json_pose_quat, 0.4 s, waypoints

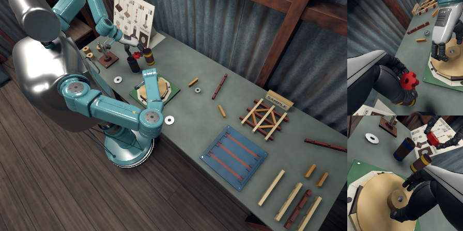R 368 -116 87, 0 0 -100, 27 96 0, 62, tips 15 8 124, 21 85 125, 4 85 125. L 381 46 193, 0 -1 -100, -90 43 0, 40, tips 14 -18 124, 21 -76 126, 4 -69 125. Base. Camera 217 -809 967, 15 44 -88, 85 -52 -12
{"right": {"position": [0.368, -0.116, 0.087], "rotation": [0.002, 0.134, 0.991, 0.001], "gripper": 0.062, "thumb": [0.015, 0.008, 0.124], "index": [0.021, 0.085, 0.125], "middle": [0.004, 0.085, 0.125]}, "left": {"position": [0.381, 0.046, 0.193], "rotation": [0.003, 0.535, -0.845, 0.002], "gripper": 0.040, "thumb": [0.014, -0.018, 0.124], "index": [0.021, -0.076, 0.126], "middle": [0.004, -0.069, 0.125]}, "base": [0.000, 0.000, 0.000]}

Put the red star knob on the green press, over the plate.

{"right": {"position": [0.368, -0.184, 0.121], "rotation": [0.001, 0.134, 0.991, 0.000]}, "left": {"position": [0.433, -0.020, 0.180], "rotation": [0.000, 0.535, -0.845, -0.001], "gripper": 0.025, "thumb": [0.017, -0.037, 0.121], "index": [0.021, -0.061, 0.123], "middle": [0.004, -0.065, 0.124]}}
